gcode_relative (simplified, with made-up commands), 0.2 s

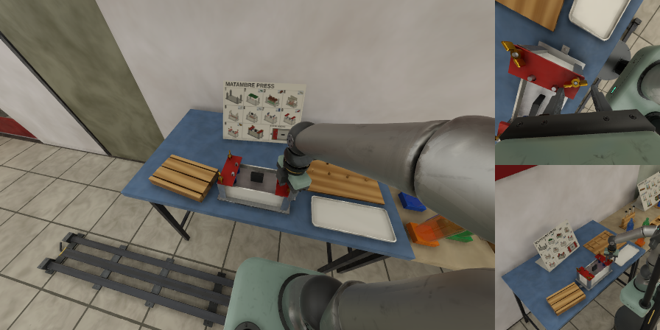R 323 102 975, 0 0 -100, -86 -51 0, 51. Base. Head 12 50. Camera 8 167 1449, 63 14 -76, 22 -98 0

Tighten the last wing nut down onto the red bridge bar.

G91 G1 X-2.7 Y-10.1 Z0.1 A0.0 B0.0 C-0.4 S51.2
